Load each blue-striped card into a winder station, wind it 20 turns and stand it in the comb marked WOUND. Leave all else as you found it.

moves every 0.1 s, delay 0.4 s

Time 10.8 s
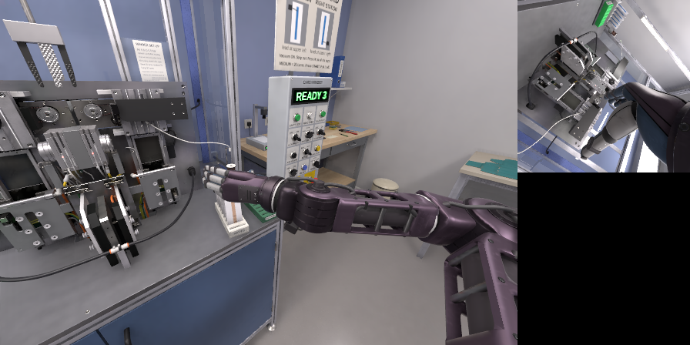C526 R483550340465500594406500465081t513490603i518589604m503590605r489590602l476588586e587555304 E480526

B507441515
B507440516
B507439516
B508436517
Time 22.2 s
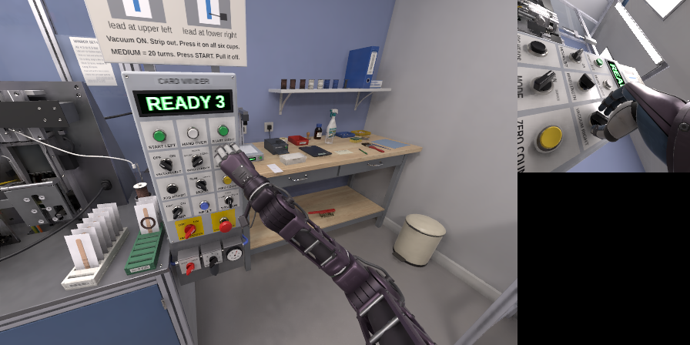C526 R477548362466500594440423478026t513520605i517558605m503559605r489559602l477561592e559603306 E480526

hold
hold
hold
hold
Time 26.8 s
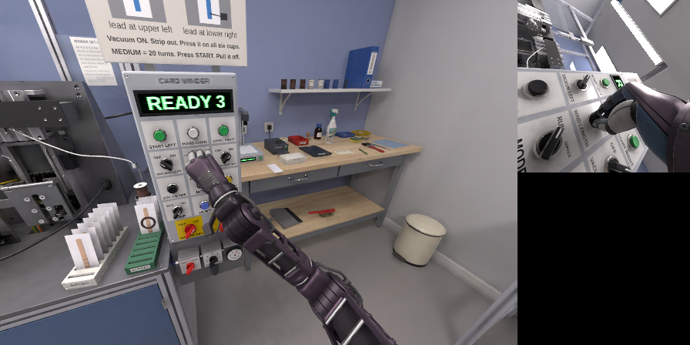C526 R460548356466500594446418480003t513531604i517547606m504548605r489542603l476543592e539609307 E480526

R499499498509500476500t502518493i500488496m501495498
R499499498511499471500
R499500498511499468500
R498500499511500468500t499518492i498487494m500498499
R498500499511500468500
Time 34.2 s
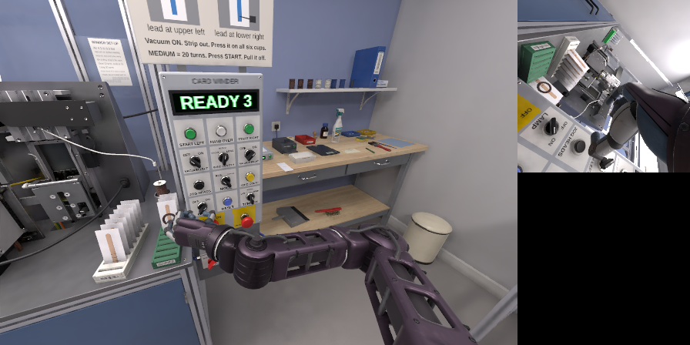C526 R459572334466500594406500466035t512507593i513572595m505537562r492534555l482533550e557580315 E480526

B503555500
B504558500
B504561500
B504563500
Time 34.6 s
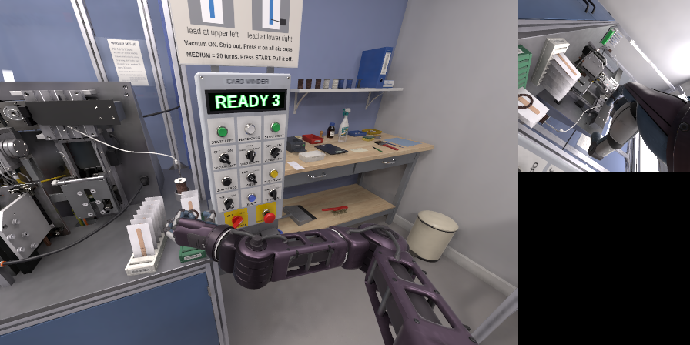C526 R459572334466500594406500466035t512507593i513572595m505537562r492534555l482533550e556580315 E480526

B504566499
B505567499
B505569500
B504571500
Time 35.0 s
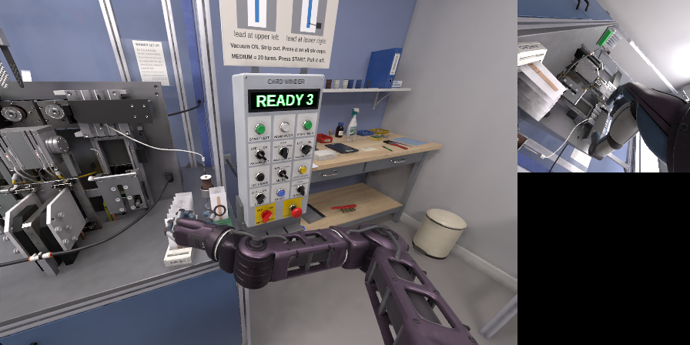C526 R459572334466500594406500466035t512507593i513572595m505537562r492534555l482533550e556580314 E480526

B504571500
B505573500
B505573500
B505574499
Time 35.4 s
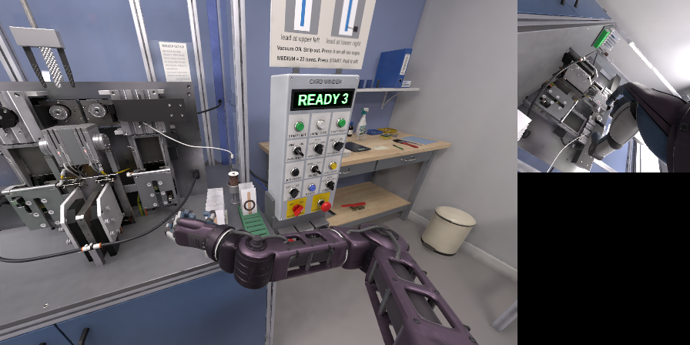C526 R459572334466500594406500466035t512507593i513572595m505537562r492534555l482533550e556580314 E480526

B505575499
B505575500
B504574500
B504573500
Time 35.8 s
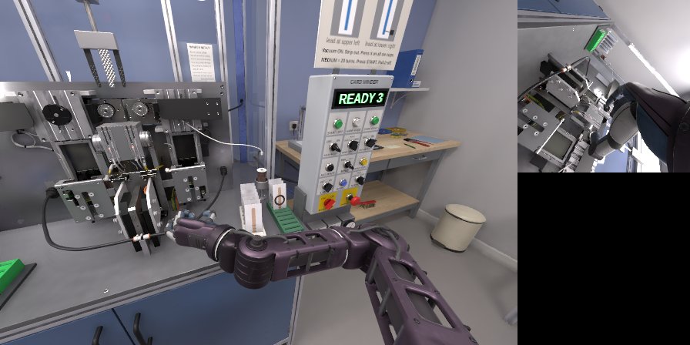C526 R459572334466500594406500466035t512507593i513572595m505537562r492534555l482533550e556580314 E480526

B505573499
B505572499
B505572500
B504569500
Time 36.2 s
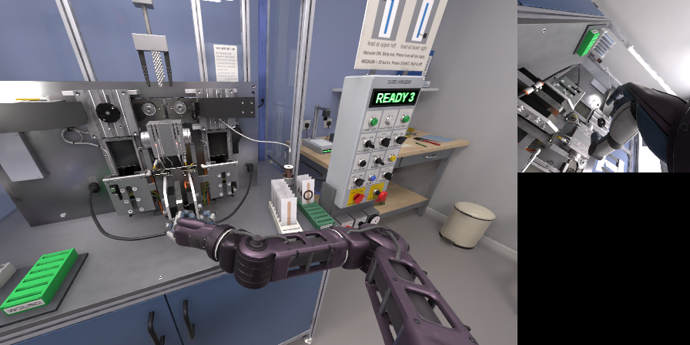C526 R459573334466500594406500466035t512507593i513572595m505537562r492534555l482533550e556580314 E480526

B504569500
B504566500
B504563500
B504560499
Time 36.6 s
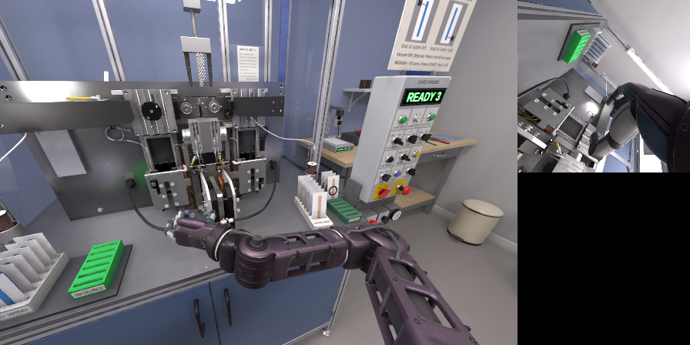C526 R459572334466500594406500466035t512507593i513572595m505537562r492534555l482533550e556580314 E480526

B504559499
B504556500
B504553500
B503550500
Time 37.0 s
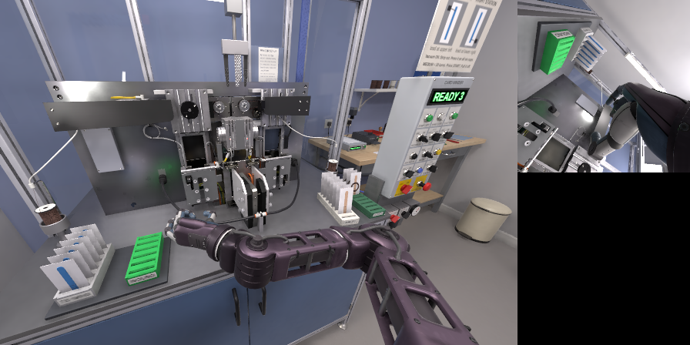C526 R460572334466500594406500466035t512507593i513572595m505537562r492534555l482533550e557580314 E480526

B503546500
B503543500
B502539500
B502536500
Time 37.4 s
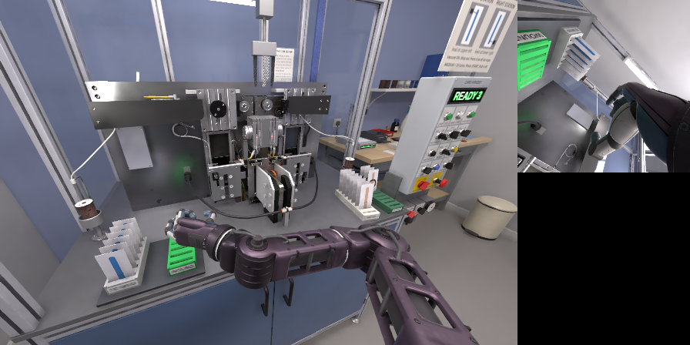C526 R460572334466500594406500466035t512507593i513572595m505537562r492534555l482533550e558580315 E480526

B502531499
B502527499
B501523500
B501519500
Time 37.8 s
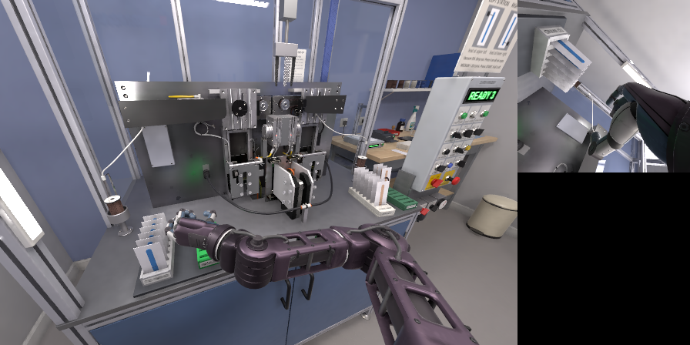C526 R460573334466500594406500466035t512507593i513572595m505537562r492534555l482533550e558580315 E480526

B501515500
B501511500
B500507500
hold
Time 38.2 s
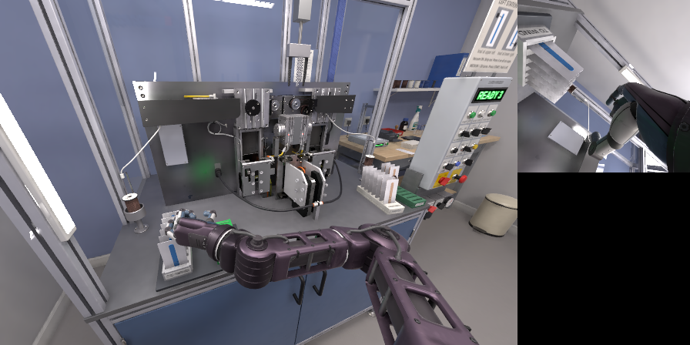C526 R460572334466500594406500466035t512507593i513572595m505537562r492534555l482533550e560580315 E480526

hold
hold
hold
hold
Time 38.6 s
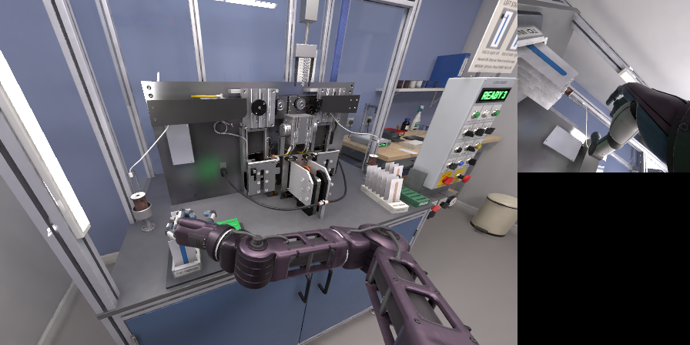C526 R460573334466500594406500466035t512507593i513572595m505537562r492534555l482533550e560580315 E480526

R496508498
R494518497499500499500
R491530495498500499500
R488538495497500499500
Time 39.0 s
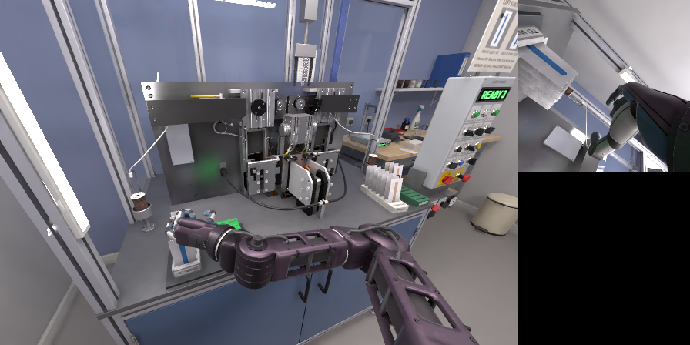C526 R459572334466500594406500466035t512507593i513572595m505537562r492534555l482533550e560580315 E480526

R486544494497499499500
R486545494497499499500
R487541495497499499500
R489534499e492517494
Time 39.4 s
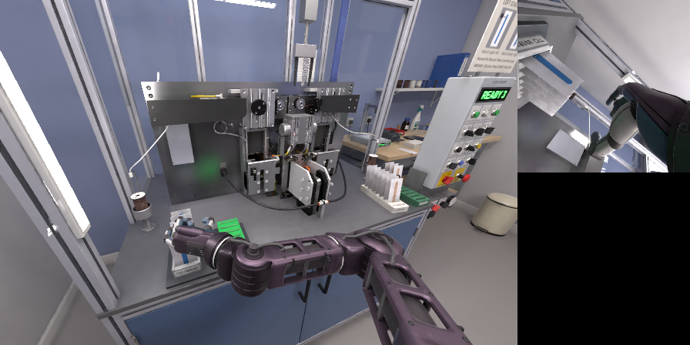C526 R457581333466502594406500466035t512507593i513572595m505537562r492534555l482533550e557588314 E480526

R491523503499500499500e494509497
R493513507499500499500
R495505506
hold
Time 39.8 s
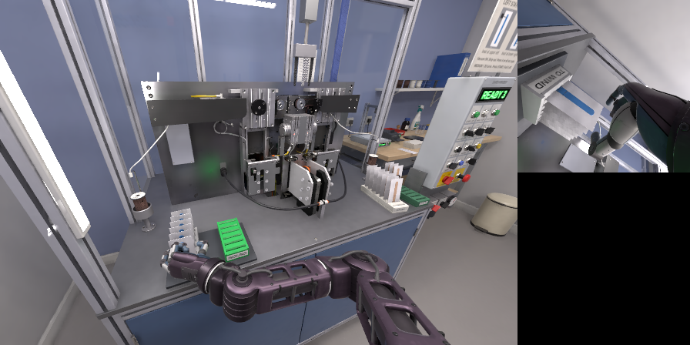C526 R452598331465507593406499465035t512507593i513572595m505537562r492534555l482533550e553598311 E480526

hold
hold
R500500499
hold
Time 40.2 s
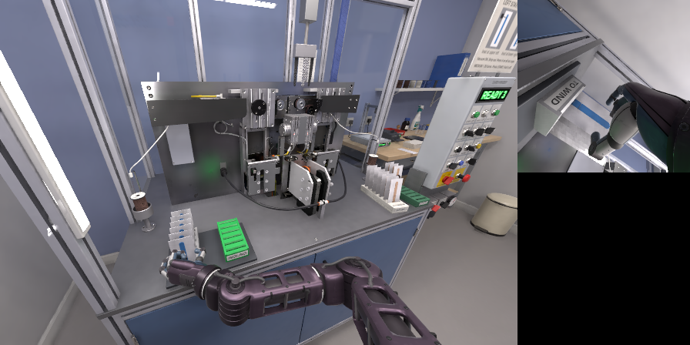C526 R450603334465508593406500465035t512507593i513572595m505537562r492534555l482533550e552599311 E480526

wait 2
R497500503
R495500507
R495500508
R496500507
R497499505
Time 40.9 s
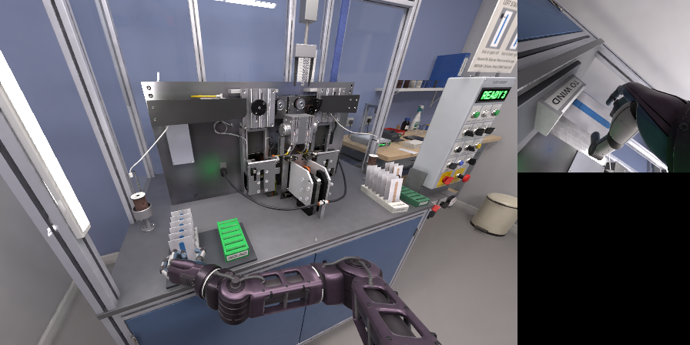C526 R449603334465508593406500465035t512507593i513572595m505537562r492534555l482533550e552599311 E480526

R497499505
R497499505
R497500504
R498500503
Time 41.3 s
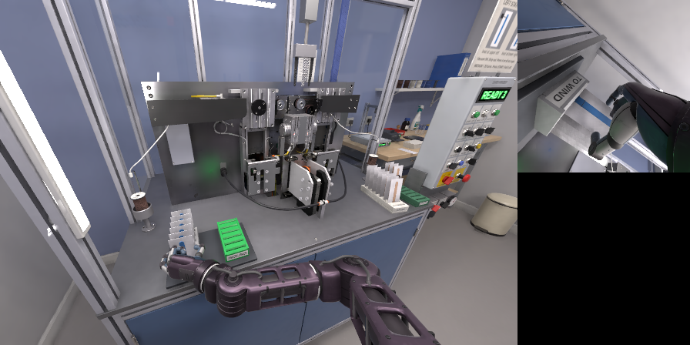C526 R448603337465508593406500465035t512507593i513572595m505537562r492534555l482533550e551599311 E480526

hold
Rt501500501
hold
Ri500498500
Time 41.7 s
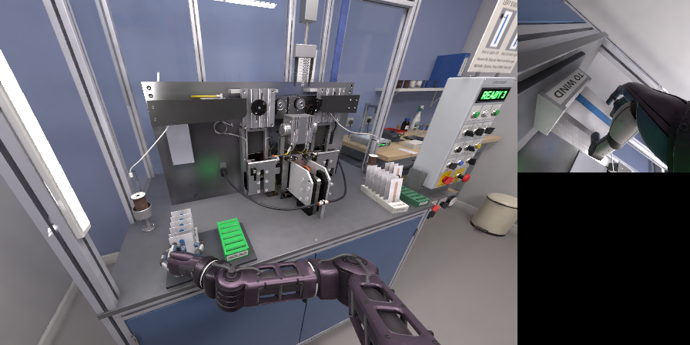C526 R447603339465508593406500465036t512506593i512573595m505537562r492534555l482533550e550598312 E480526

Rt500503500i501496500
Rt500507500i501492500m500500497r500500498l501500498
R500499498
R500499497502500501500r500500498
R501499496503500501500m500500497r500500498l501500498
R501499495503500501500r500500498
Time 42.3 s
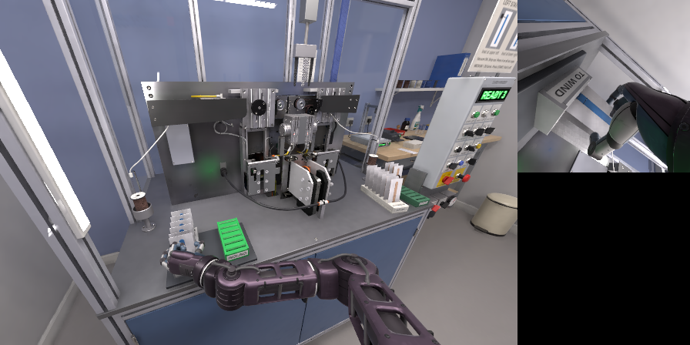C526 R447603339465508593406500465036t513506594i513573595m505537562r492534555l482533550e550598312 E480526

R501499495503500501500m500500497r500500498l500500498
R501498494503500501500i500499499m500500497r500500498l500500498
R501492494503499501500r500500498
R501483494m500500498r500500498l500500498
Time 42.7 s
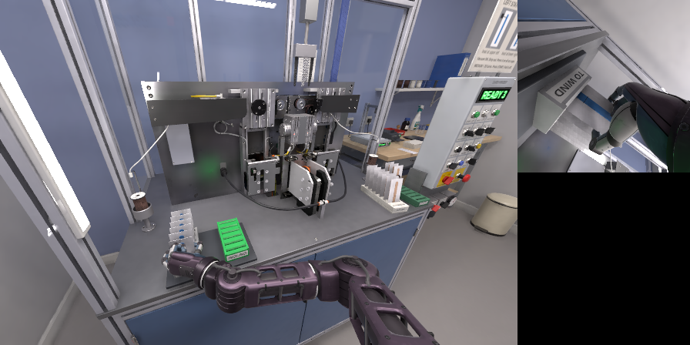C526 R448603339465505594406500465027t513512594i513567595m505537558r492534552l483533547e551600311 E480526

R500471495m500501498r500500498
R500463496l500501499
R504457497t499502499r500501498l500501499
R510453499501500500500m500500499
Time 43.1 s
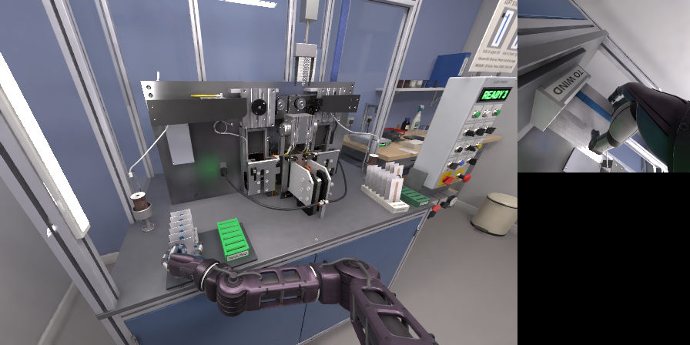C526 R448600338465501593407500465028t514511595i513567595m505537555r492534550l482533545e551599310 E480526

R513457501l500501499
R513465501r499501499e511472505
R508477500t500498497i500501497m500499510r500499508l500499507e509480503
R504489500e504490501
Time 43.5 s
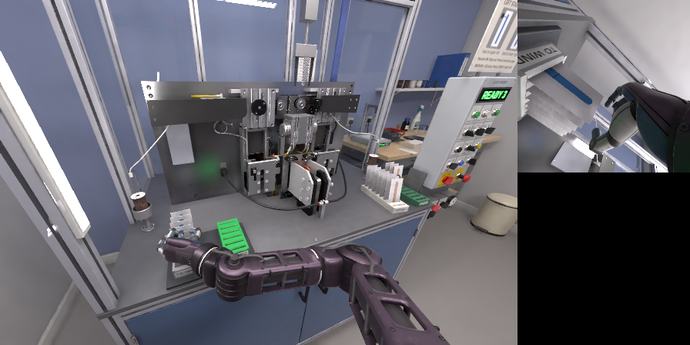C526 R450585338464501593407500464026t513513594i513566594m505538553r492535548l482534543e552589315 E480526

R500497499t500499497r500499507e501497500
Rt500500499r500500502
hold
hold
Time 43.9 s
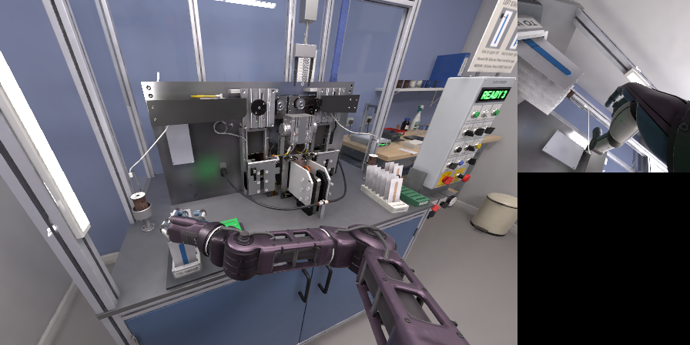C526 R454575338464501593407500464027t513512592i513566592m505536560r492534553l482533548e555581317 E480526

hold
Rt499496502i499506504
Rt499493505i499508506
hold
Rt500495503
R500499498
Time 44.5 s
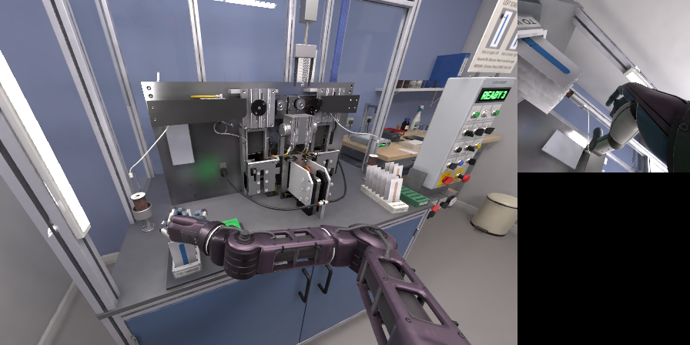C526 R454575338464501593407500464027t513512591i513567591m505537562r492534555l482533550e556581317 E480526

R502499493t500499501
R504500487
R505500485
R504499486
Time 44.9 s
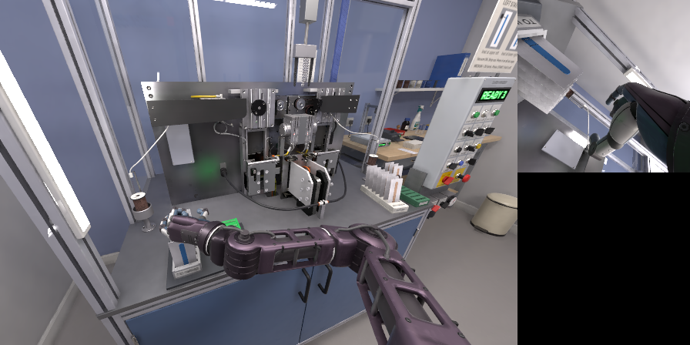C526 R454575338464501593407500464039t512504596i512575597m505537563r492534555l482533550e556581317 E480526

R502499491
hold
hold
hold
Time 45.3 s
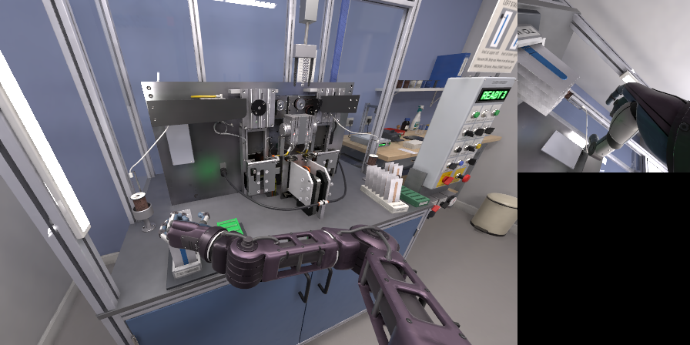C526 R455575334464501593407500464039t512504596i512575597m505537563r492534555l482533550e556581316 E480526

R497511498499500500500t500503500i500497500
R495525497498500499500t501511499i501488499m500500498r500500499l501500499
R492540496497500499500t500504500i500496500m500500499r499500500l501500500
R490549495497500498500t501511499i502489498m500500498r500500498l500500499
R489552495497500498500t501517496i502484495m500500497r500500497l500500498e493531490
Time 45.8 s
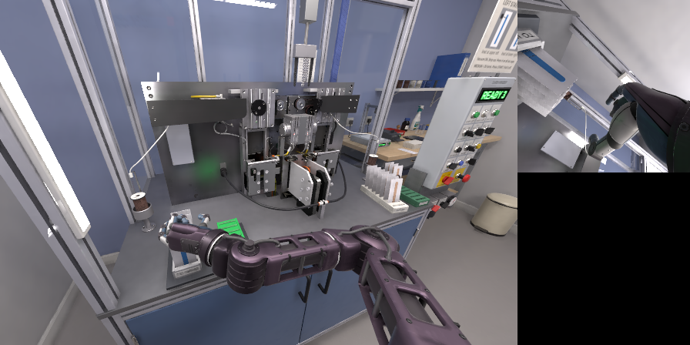C526 R456575332464501593407500464039t512504596i512575597m505537563r492534555l482533550e556583316 E480526

R489547497497500499500t501518496i502483495
R491533503t500491497i499510497m500500502r500500502l500500501
R493519508499500499500t499482501i498519502
R495508507t499482501m500500503r500500502
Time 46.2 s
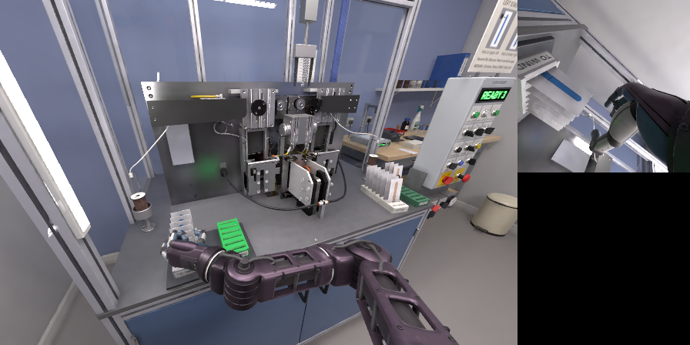C526 R453589331464504593407500464027t513512596i513567597m505537561r491534555l482533550e555591314 E480526

Rr500500501
R499500500
hold
hold
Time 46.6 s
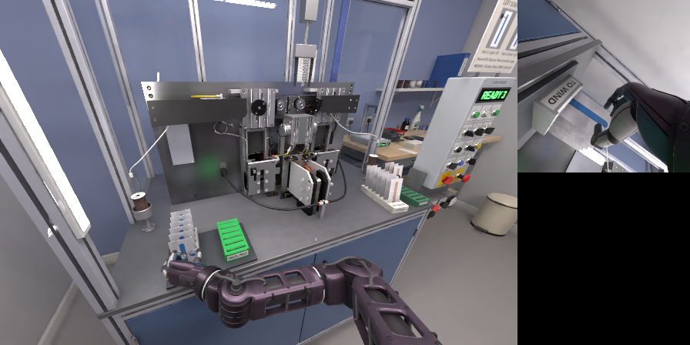C526 R450603333465508593406500465029t513511594i513569594m505537562r492533555l482533549e552599311 E480526

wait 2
R498499503499500501500
R496499508
R495499509
R496499508
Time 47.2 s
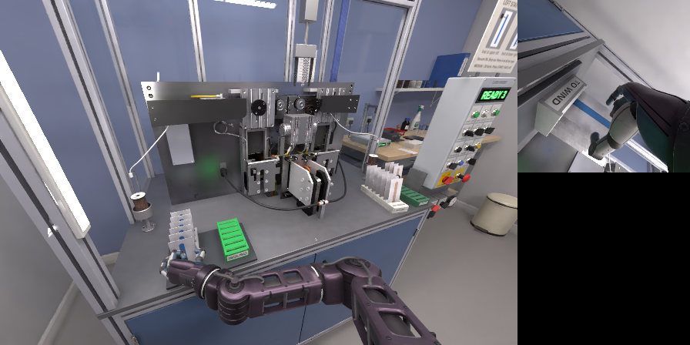C526 R449604334465508593407501465036t513506594i513572595m505537562r492533555l482533550e552599311 E480526

R497499507
R497499506
hold
R498500502
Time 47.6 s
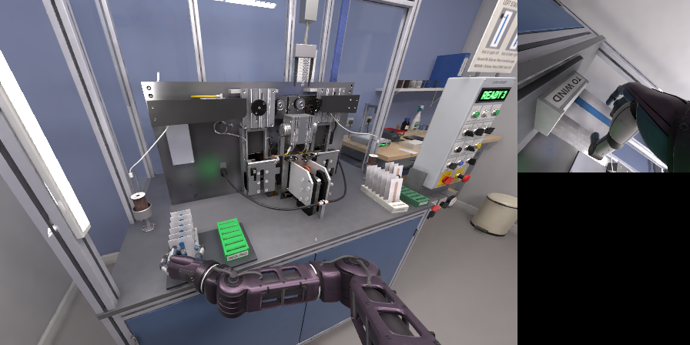C526 R448603337465508593407499465036t513506594i513572595m505537562r492533555l482533550e551599311 E480526

hold
R499500500
Rt500501500i500498500
Rt500503500i500496500
